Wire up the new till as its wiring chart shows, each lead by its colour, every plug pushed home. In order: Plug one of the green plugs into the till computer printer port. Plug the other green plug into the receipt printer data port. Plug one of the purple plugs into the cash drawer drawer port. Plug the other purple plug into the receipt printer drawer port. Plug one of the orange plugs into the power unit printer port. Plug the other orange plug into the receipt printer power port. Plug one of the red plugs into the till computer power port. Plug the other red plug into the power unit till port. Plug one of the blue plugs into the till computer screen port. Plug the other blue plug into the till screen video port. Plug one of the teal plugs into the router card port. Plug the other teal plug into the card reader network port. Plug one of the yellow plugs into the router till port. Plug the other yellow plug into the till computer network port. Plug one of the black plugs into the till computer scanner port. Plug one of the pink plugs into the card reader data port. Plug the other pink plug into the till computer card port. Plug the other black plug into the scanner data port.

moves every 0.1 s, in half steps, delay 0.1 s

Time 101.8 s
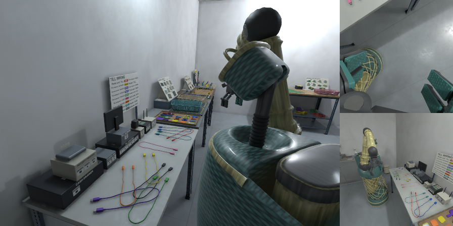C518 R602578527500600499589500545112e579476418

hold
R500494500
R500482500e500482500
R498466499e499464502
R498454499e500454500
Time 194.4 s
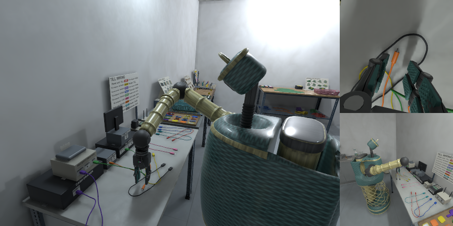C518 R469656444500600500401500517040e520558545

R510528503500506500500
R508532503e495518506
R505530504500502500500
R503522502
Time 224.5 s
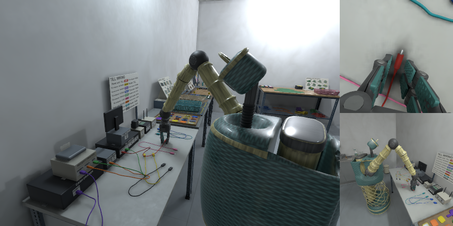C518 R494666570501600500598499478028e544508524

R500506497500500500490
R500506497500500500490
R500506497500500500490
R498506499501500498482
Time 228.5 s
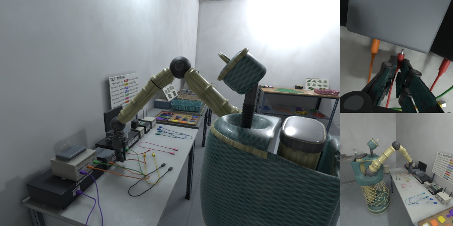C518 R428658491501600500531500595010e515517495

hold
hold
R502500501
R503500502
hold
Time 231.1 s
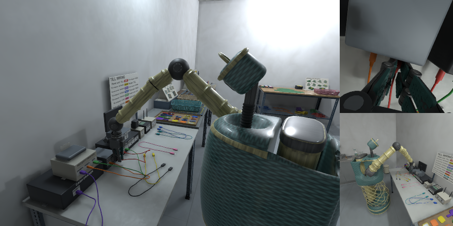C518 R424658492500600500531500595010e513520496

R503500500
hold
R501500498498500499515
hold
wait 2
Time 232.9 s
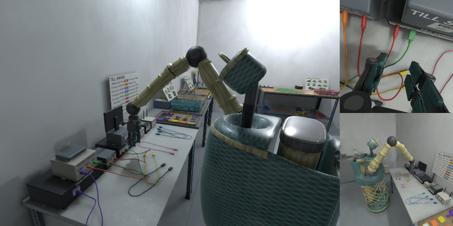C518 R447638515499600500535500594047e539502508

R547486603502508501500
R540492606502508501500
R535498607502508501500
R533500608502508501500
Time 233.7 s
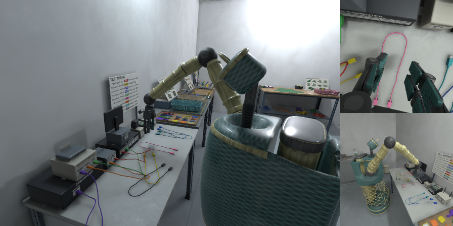C518 R465635561496600501546501589047e558504530

R533500605502508501500e527522543
R533500605502508501500e526524542
R533500608503508502500e526524542
R535502609504508501500e526528542
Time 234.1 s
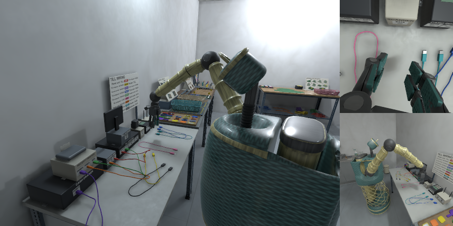C518 R472635584494600502552501586047e565509540

R533504605503508502500
R530512606502508501500
R529520607502506501500
R526530605502506501500
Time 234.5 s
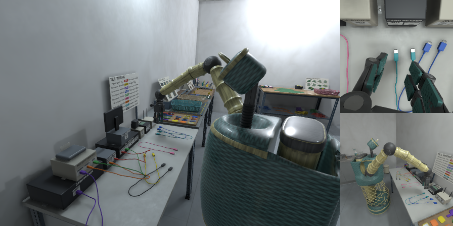C518 R479636608493600504557501582047e570517550

R524534601503506500500
R521538599
R518542592503502502500
R516546575e500558540
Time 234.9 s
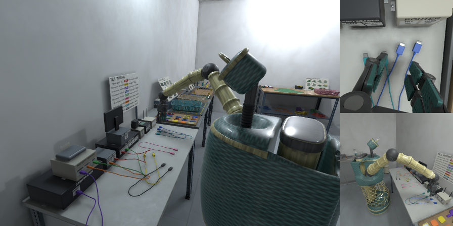C518 R484644631493600504560500580047e570529560

R512546554502502501500e496550532
R505544529e493536520
R498536509e493522510
R498520499e495510504
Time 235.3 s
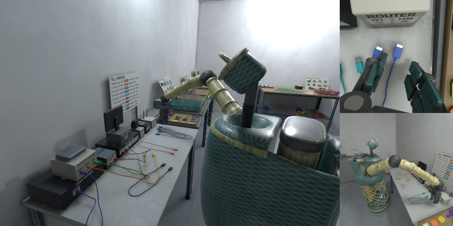C518 R487654644493600505561501580047e569540567

R498506499e500502500
hold
R497498498
hold
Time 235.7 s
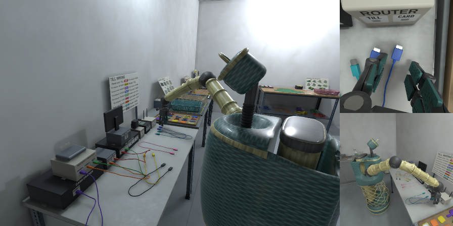C518 R487657644492600505561500580047e569541568

hold
R500498497
R498498496
hold
hold
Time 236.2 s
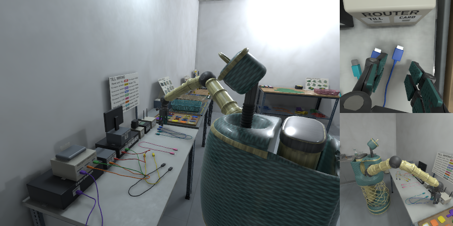C518 R487657643492600505561500580047e568541568

hold
R500508497500502500494
R496520495503504500490
R498530496503504500500
R500532497500504500500
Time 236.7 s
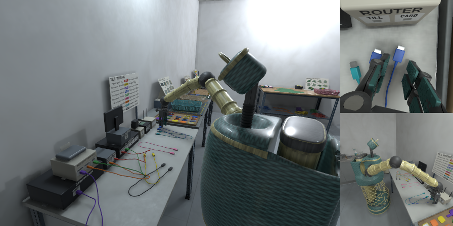C518 R486660643493600506562500578037e567542568

R501528498
R500522500
R498510499
R497502498
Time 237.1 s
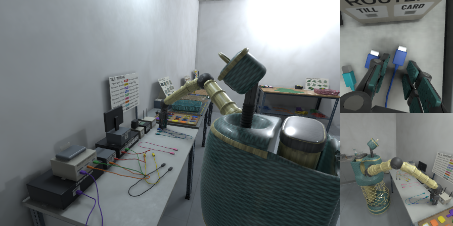C518 R486665643493600506563500578037e566544569

R498502499502500501463
hold
hold
R500502500501500498500
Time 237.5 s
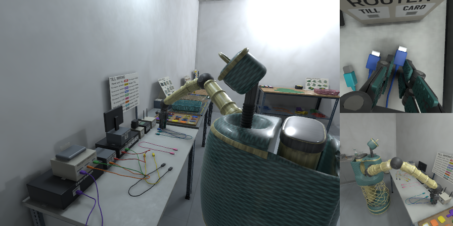C518 R486665642492599506563500578020e566544569

R502502501
hold
hold
hold
R501486498
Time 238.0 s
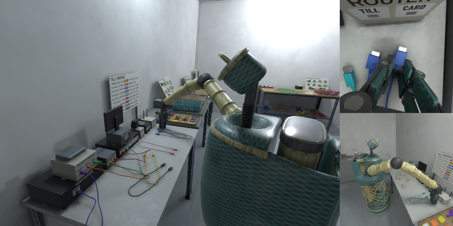C518 R486665643492600506563500578020e565544569

R501464496
R497432480
R495410464500498500500
R490400450500496500500e525434467
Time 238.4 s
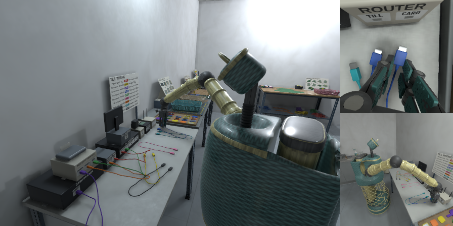C518 R486658641493599507563500578020e567539566

R489400442500496500500e528434463
R489402439498496499500
R490404434498494499500
R487412425500494500500
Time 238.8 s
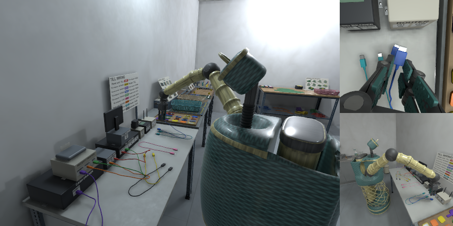C518 R484637630492599507561499579020e572524558

R482426414500494500500
R474442405498490499500
R467458397497488500500
R467476392499488502500e501462458
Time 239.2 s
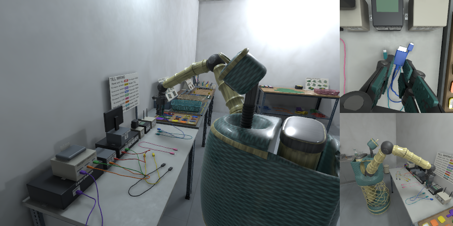C518 R481621612491599507556499583020e575511547

R466490389500488500500e496468462
R465498388500486500500e489472462
R463500389499486502500
R463500389499488502500
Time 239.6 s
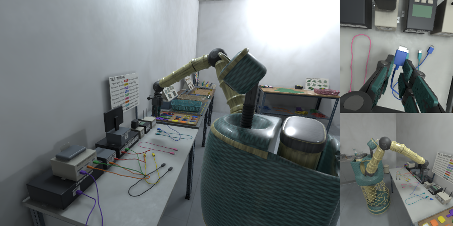C518 R473618588490599507548499588020e574503537

R462500388499488502500
R461508390499488502500
R459520396499488502500
R458536403499488502500e457500475
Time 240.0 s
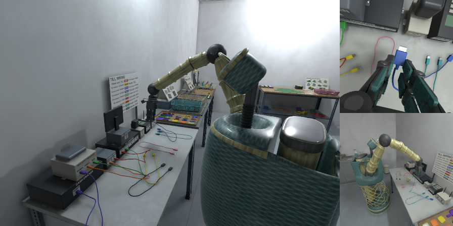C518 R465618564489599506540499592020e569498527

R456552409499490502500e446508479
R454568422499494502500e434518480
R454580432500496500500e426526482
R455586441502496501500
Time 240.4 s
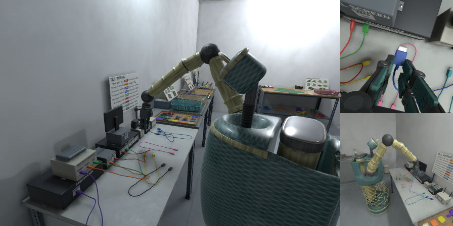C518 R456629545488599505534500594020e557499521

R457588447500496503500
R461584458
R463578472499498502500
R471562488
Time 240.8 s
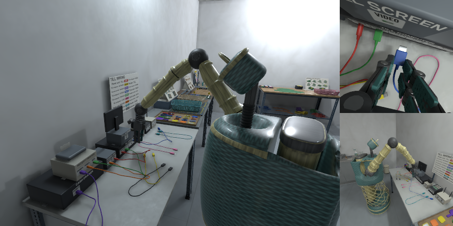C518 R447648533488599505531499595020e540507517

R483544500
R493520502
hold
hold
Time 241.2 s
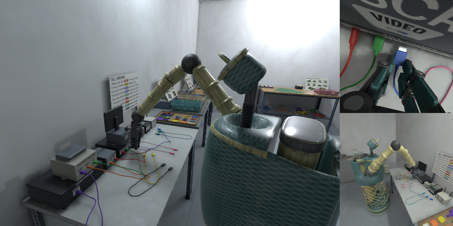C518 R442658532487599504531500595020e532513518

R500500500
hold
R502502501
R503502502
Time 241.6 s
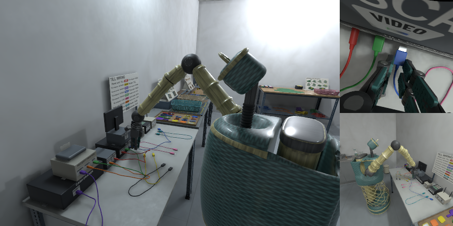C518 R442658532487599504531500595020e532513518

hold
hold
hold
R496498499
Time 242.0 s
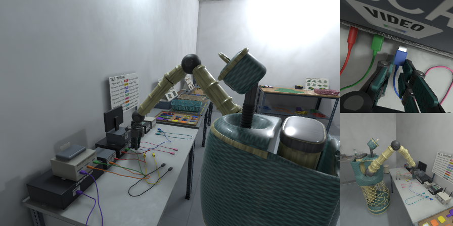C518 R442658532487599504531500595020e532513518

R494496498
R491498498
R490498500
R489500502
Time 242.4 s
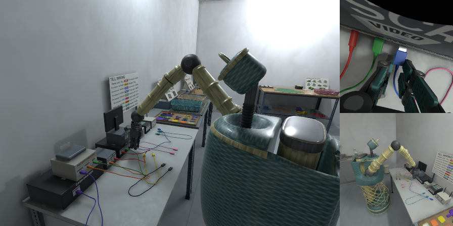C518 R441658532487599504531500595020e531514518

R488500503
R485500504
R482500504
R482500504
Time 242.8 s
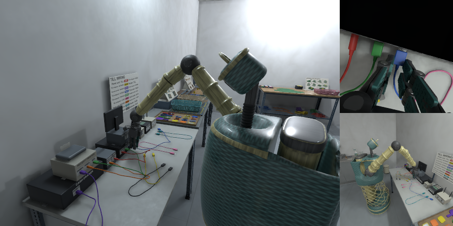C518 R439658533488599504531500595020e530515518

R482502504
hold
hold
R490502503
R493502500
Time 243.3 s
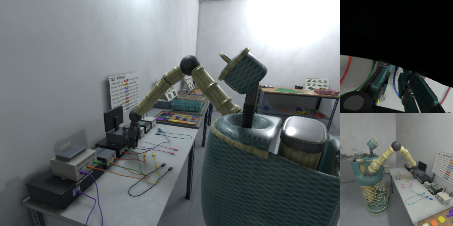C518 R438658533488599504531500595020e530516518

R496502499
R498502499
hold
R498500499
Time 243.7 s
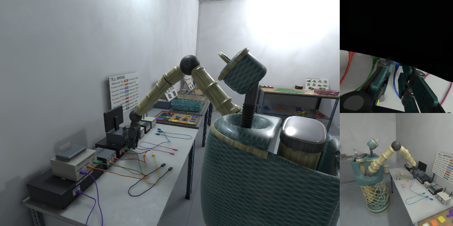C518 R439658533487599504531500595020e530515518

R500500500500500500500
hold
R500500500500500500514
hold
hold
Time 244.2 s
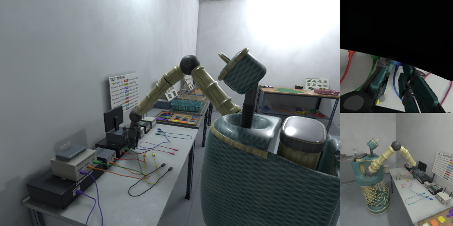C518 R439658533487599504531500595028e530515518

R500500500
R500498500
R506486499
R513470500500500500503
R527454508500502500500e539470505
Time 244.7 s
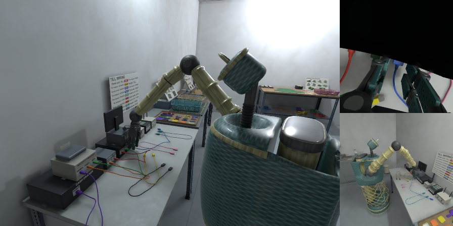C518 R439657533487599504531500595034e531514518

R540444520500506500506e554464508
R551442536498508499500
R561444549500510497504
R566450562500512497500
